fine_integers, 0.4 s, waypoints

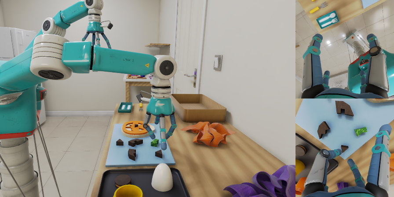R 503 -590 78, 0 0 -100, 93 -37 0, 25, tips 0 -19 123, 93 0 111, 0 19 123, -93 0 111. L 416 -51 344, 0 0 -100, 0 -100 0, 126, tips 0 73 123, 73 0 123, 0 -73 123, -73 0 123. Base. Camera 229 -1073 332, 42 88 -24, 90 -43 2
50323,-59005,7789,25986,17593,-15,2507,0,-1928,12321,9335,0,11109,0,1919,12328,-9339,0,11106,41625,-5090,34397,31406,2,-15,12610,0,7272,12312,7280,0,12308,0,-7280,12308,-7280,0,12308,0,0,0

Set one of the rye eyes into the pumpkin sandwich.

49805,-59277,5671,29338,11219,-45,2524,0,-1938,12321,9610,0,10839,0,1956,12333,-9613,0,10837,41619,-5117,34387,31409,0,-3,12610,0,7273,12311,7280,0,12308,0,-7280,12308,-7281,0,12308,0,0,-1
